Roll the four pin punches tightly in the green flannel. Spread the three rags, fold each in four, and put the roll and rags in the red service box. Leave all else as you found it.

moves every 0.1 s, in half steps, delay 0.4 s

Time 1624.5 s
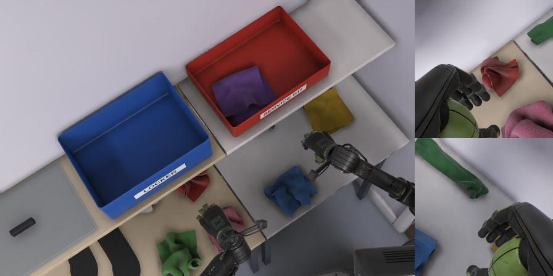C567 R544957419496600506446493584042t515518624i521575625m504575625r487576622l473578609e625937366 L466946363488598517553521418036t515479624i521428625m504427625r488427621l472425609e444880272

R537494521
R520498509
R506498501501500498500
hold
hold
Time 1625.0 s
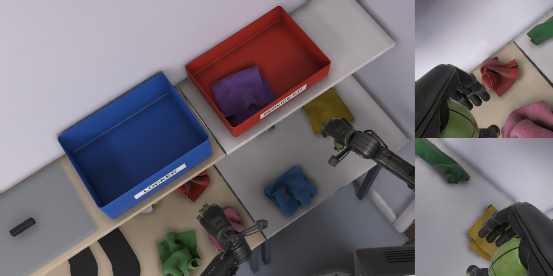C567 R560956429496600505446493584042t515518624i521575625m504575625r487576622l473578609e637933368 L466946363488598517553521418036t515479624i521428625m504427625r488427621l472425609e444880272

hold
hold
Le502520492
Le504538484
Le506544481
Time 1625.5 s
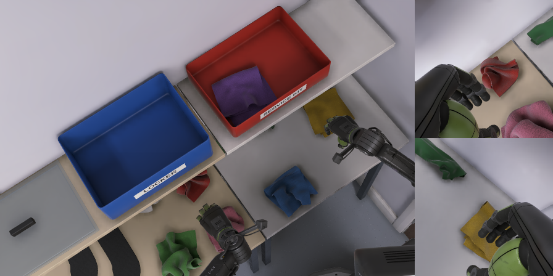C567 R562956430497600506446493584042t515518624i521575625m504575625r487576622l473578609e639932368 L466946363488598517553521418036t515479624i521428625m504427625r488427621l472425609e444880272

Le509544484
Le512548484
L499500497e513546485
Le513544485
Le516546488
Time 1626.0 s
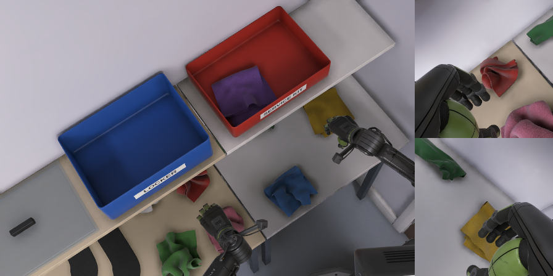C567 R562956430497600506446493584042t515518624i521575625m504575625r487576622l473578609e639932368 L466946363489598517552521417036t515479624i521428625m504427625r488427621l472425609e445886269

Le519548490
Le522548489
R502498501 Le524548490
Le527550492
Le526546494
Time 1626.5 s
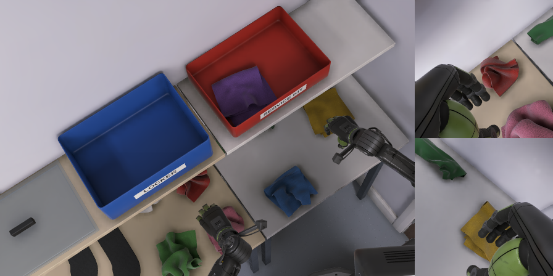C567 R562956430497600506446493584042t515518624i521575625m504575625r487576622l473578609e639932368 L466946363488598517552521417036t515479624i521428625m504427625r488427621l472425609e449899265

L502498497
hold
hold
hold
Re491508495
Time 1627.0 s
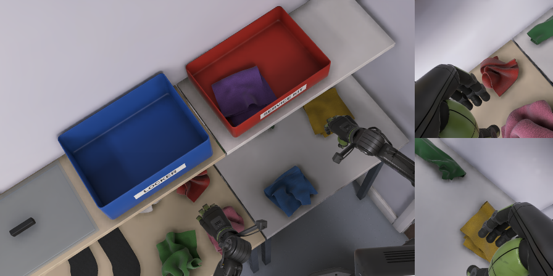C567 R562956430497600506446493584042t515518624i521575625m504575625r487576622l473578609e639932368 L466946363488598518552521417036t515479624i521428625m504427625r488427621l472425609e455912262

Re479518484
Re472524477
Re474520481
hold
hold
L501498498
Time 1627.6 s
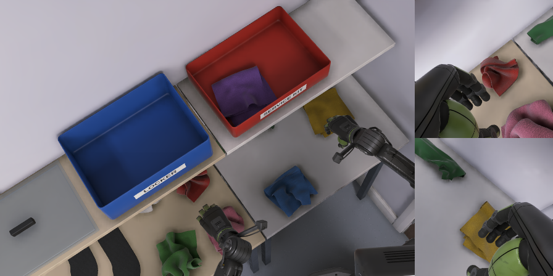C567 R562956430497600506446493584042t515518624i521575625m504575625r487576622l473578609e637933367 L466946363488598518552521417036t515479624i521428625m504427625r488427621l472425609e456912262

hold
hold
R495500493499496502500t500505500i500496500m500496500r500495500l500496500 L509502508499502497500t500496500i500505500m500504500r500505500l500505500
R486500488497492501500 L522508517497506496500
R477502485497488501500t500505500i500495500m500496500r500495500l500496500 L534512528496512495500t500496500m500504500
R469504482496486503500t500504500i500496500m500496500r500496500l500496500 L544516536494516494500m500500501
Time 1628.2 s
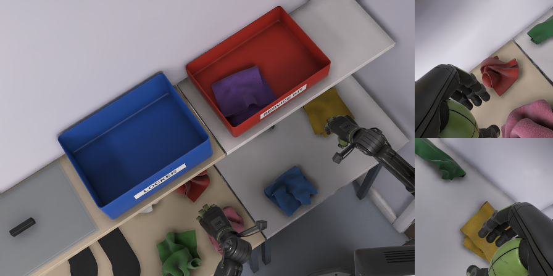C567 R562956430497600506446493584042t515518624i521575625m504575625r487576622l473578609e634936364 L466946363488598518552521417036t515479624i521428625m504427625r488427621l472425609e456912262

R466504479496484503500t500501500i500499500m500499500l500496500 L547518538494516494500t501489498i500506499m500502500
R465504476496484503500t500507499i500497500m500498500 L548518536497516494500t500497500i500503500m500501500
R467504477497484501500t500502500i500498500m500498500 L549516539497516494500t501489497i500506498m500504498
R466504479497484501500t501510498i500494499 L547518538495516493500t499505501i500497500m500501500
R466504479496484503500t500499500i501500500m500501500 L547518538495518493500
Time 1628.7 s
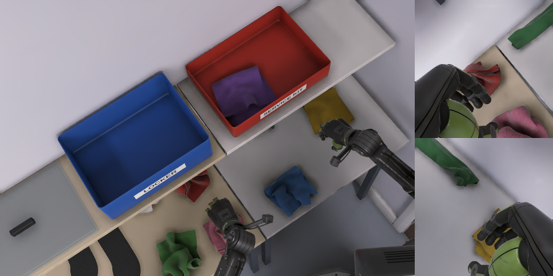C567 R556957427495600503438495578030t515524624i521569625m504570625r488569622l473572609e632936365 L474950370494599515545516412028t515474624i521433625m504431625r488432621l472430609e458915269

R466504479496484503500i500501500m500499500 L547518538494516494500
R466508479496486503500t499495501 L546520537496514495500t500503501
R464514478496486503500 L547524535497514494500
R463518477495488502500 L545526534495514493500
R461522476495488502500 L542528535497512494500
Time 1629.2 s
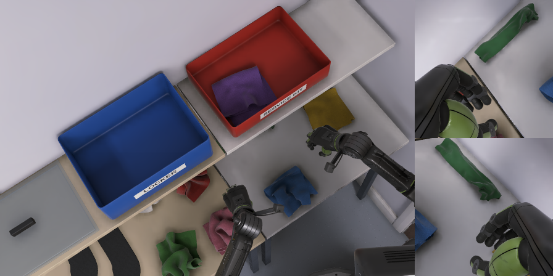C567 R547959421494600498427496568022t516530623i521566625m504569625r488568622l473570609e628936366 L488955381502599510531509405024t515472624i521434625m504433625r488432621l472430609e462919281

R459526475496488500500 L542532535497510494500
R461524476496490500500 L541532532496510495500e525500541
R470518481496492500500 L534524526496510495500e520498534
R478514486497494501500 L522516517497506496500e517500523
R489506491 L514506508
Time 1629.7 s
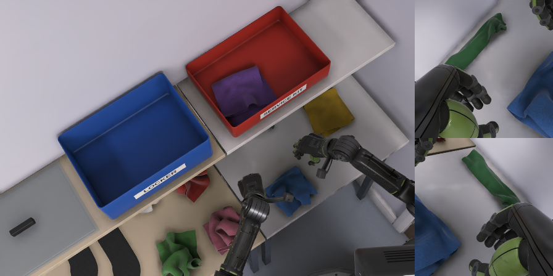C567 R536965415493599493419498559026t515526624i521567625m504567625r488568622l473570609e622937366 L500963391509599505519503402026t515473625i521433625m504433625r488432621l472430609e469921293

hold
R500498496
hold
hold
hold
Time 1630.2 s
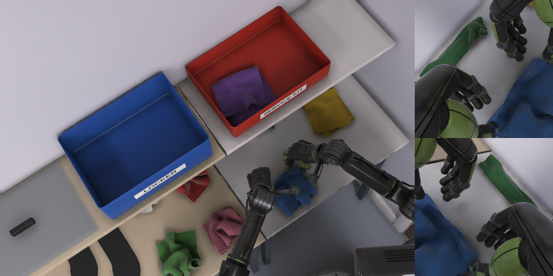C567 R530969411494599490416500554026t515526624i521567625m504567625r488568622l473570609e617938366 L507968397512599501514499401026t515473625i521433625m504433625r488432621l472430609e475922300

R500504500 L500504500
R497510501 L500510500500502500500
R496516500 L500518500
R495520502500498500500 L501522503
R495524502 L501524503
R495524502 L501522503
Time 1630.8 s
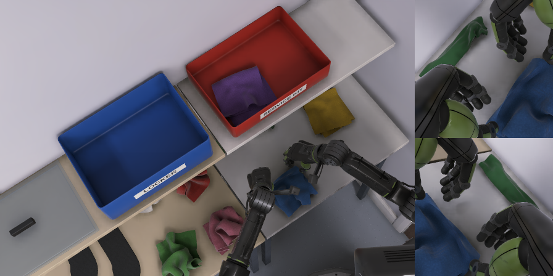C567 R530970411493599490416500554026t515526624i521567625m504567625r488568622l473570609e617938365 L507969397512599501514500401026t515473625i521433625m504433625r488432621l472430609e475922300

R496518500 L499518502
R496510500 L500510500502502501500
R498504499 L501504498
R498500499500500500500 L501500498
hold
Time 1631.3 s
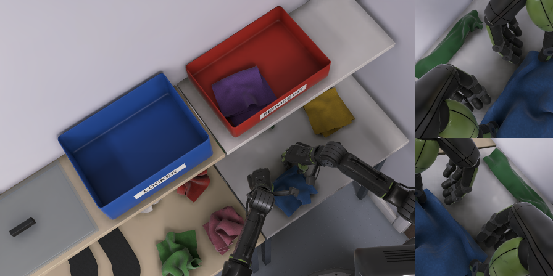C567 R528976412494599490415500553026t515526624i521567625m504567625r488568622l473570609e615938365 L507976398512599501513499401026t515473625i521433625m504433625r488432621l472430609e477923301

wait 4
R501500498 L501500498
hold
L501500498
R501500498 L501502498
R501502498 Lt501501499
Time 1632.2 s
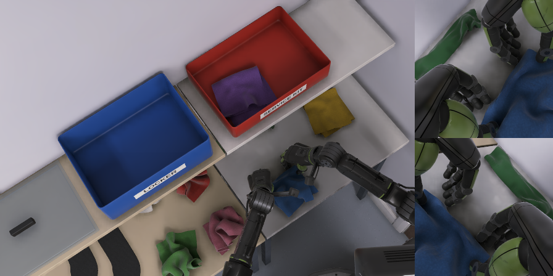C567 R527978412494599489415500553026t515526624i521567625m504567625r488568622l473570609e615938365 L507977398512599501512500401026t515473625i521433625m504433625r488432621l472430609e478924301

hold
R499502497
Lt501501500
Rt500501501
Rt500501501 L501502498t500500501
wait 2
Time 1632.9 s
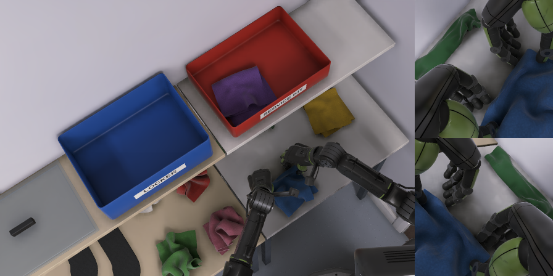C567 R527978412494599490415500553026t515526624i521567625m504567625r488568622l473570609e615939364 L507977398512599501512500401026t515474623i521433625m504433625r488432621l472430609e478924301

Lt501500501
hold
hold
Rt500500499
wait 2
Rt500505500i500496500m500496500r500495500l500495500 Lt501494500i500503501m500504501r500504500l500505500
Rt500504500 L499502497m500504500
Rt500504500i500496500m500496500r500495500l500495500 Lt500494500i500504500m500505500r500504500l500505500
Rt500504500i500496500m500496500r500495500l500495500 Lt500494500i500507500m500506500r500504500l500505500
R501502498t500504500i500496500m500496500r500495500l500495500 Lt500494500m500505500r500504500l500505500
Rt500504500i500496500m500496500r500495500l500495500 Lt500494500i500506500m500505500r500504500l500505500
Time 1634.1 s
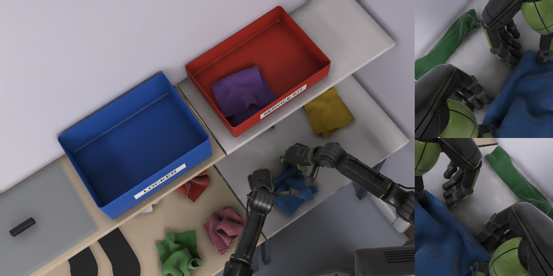C567 R527978412494599489415500553023t515528624i521566625m504565625r488566622l473568609e614938365 L507977398512599501512500401023t515472625i521434626m504435626r488434621l472432609e478924301

Rt500505500i500496500m500495500r500495500l500494500 L499502497t500493499i500507499m500506499r500505500l500505500
Rt500505500i500495500r500495500l500494500 Lt500493499i500507499m500505500l500505500
Rt500505500i500495500m500495500r500495500l500494500 Lt500493499i500507500m500505500r500505500l500505500
Rt500506500i500495500m500495500r500495500l500494500 Lt500494499i500506499m500505500r500505500l500505500
Rt499507500i500494500m500494500r500495500l500494500 Lt500498499i500508498m500505500r500505500l501505500
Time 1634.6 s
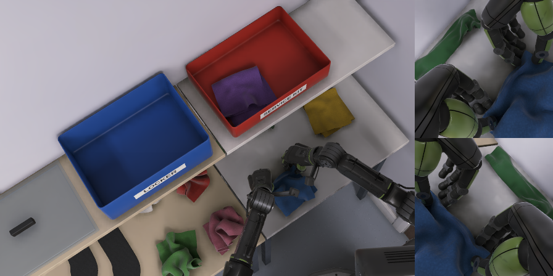C567 R527978412494599489415500553012t515532624i521560625m504559625r488558622l473560609e614938365 L507977398512599501512500401008t515465625i521442626m504442625r488440621l472440609e478924301

Rt499502499i500494500m500493499r500494500 Li500506498m500506499r500505500l501505500
Ri500493499m500492499 L497502496t501489497i500507498m500502499r500506500l501504500
Rt500510497i500495498m500495497 Lt502477492i499511496m500504497l500503500
R502502497t501522493i499491496m501494496 Lt504466486i498517492m501506495
Rt502532487i499487493m501492494 Lt504465484i497519491m501508495
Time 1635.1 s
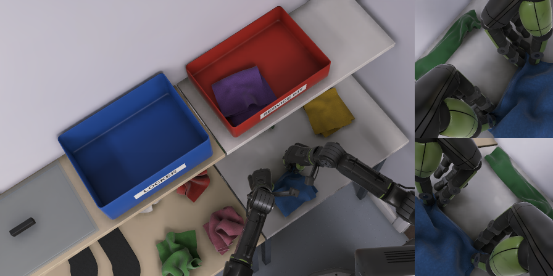C567 R527978412493599490415500553004t516536626i521554626m504556627r487551622l472551610e614938365 L507977398512599502512500401001t515465626i521448626m504449626r488447622l472448609e478924301

Rt503535484i498484492m501492495 L499502497
Rm500493496
Rt502531485i495484492
R503504499
hold
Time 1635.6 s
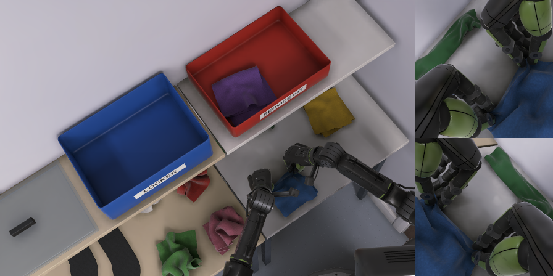C567 R527978412493599490415500553000t516538625i522551626m504551625r487547622l472549610e614939364 L507977398512599502512500401000t515462625i521447626m504447626r488453622l472451609e478924301

R503502499
L499504497
hold
L499502497
hold
hold
R503504499
hold
R503502499
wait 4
R503494499 L499494497
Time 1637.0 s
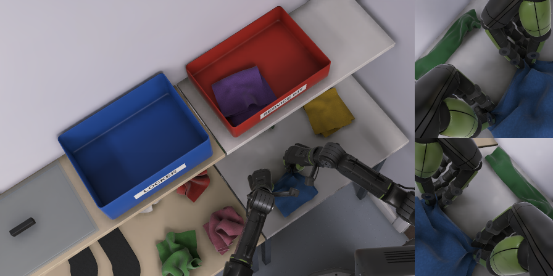C567 R527978411493599490415500553000t516541624i524553626m504552625r487547622l472549610e615939364 L507977398512599502512500401000t515462625i522447626m504447626r488453622l472451609e478924301

R504484497 L500484496500498500500
R505468496502502501500 L500468496502498501500
R506456494 L501458494
R508454491503500502500 L504454493503500502500
R508456491505500503500 L505456491505500503500
R509458489505500503500 L507456488505498503500i497520491
R510458487505500503500 L510456487505500503500
R511458485505500503500 L511458488505500503500
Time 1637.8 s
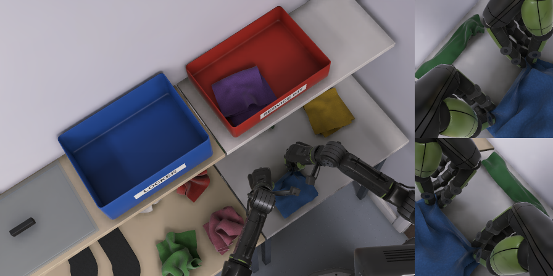C567 R528972411493599490416499554000t516542624i524553626m504552625r487547622l472549610e616938365 L507971398512599502513501401000t515462625i522447626m504447626r488453622l472451609e476923300

R512458486505500503500 L511458488504500505500
R511456488505500503500 L511458488504500505500
R510456490505500503500 L510458490507500504500
R508456493507500504500 L509456491507500504500
R509456496507500504500 L510456494505500503500e492486509
